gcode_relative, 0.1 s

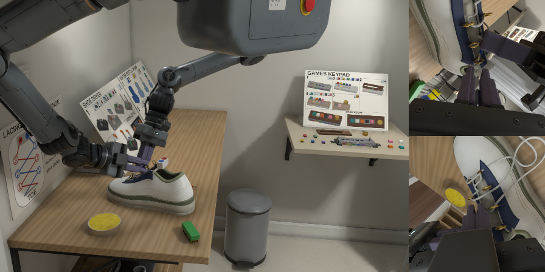R 372 37 126, -15 50 -85, -13 -87 -48, 5. L 322 68 150, -12 -89 -43, 33 -45 83, 12. Base. Camera -542 642 648, 68 -64 -36, -68 -73 3

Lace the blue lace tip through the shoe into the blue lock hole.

T1 G91 G1 X-2.6 Y-0.1 Z1.3 A1.0 B0.6 C0.9 S2.2
T2 G91 G1 X-0.3 Y-2.4 Z-1.3
